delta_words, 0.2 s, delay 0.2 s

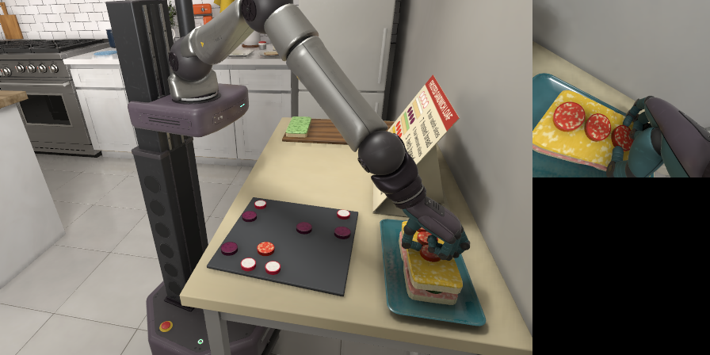R 298 466 527, 0 100 0, 92 0 -39, 20, tips 17 22 106, 17 71 108, 6 43 73, -10 41 65, -21 39 58. Base. Camera 522, -2 47 88, 100 4 0

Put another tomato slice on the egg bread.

R right 1 down 1 open 10t499493501i499506500m500500501r500500500l500500501 B500500500
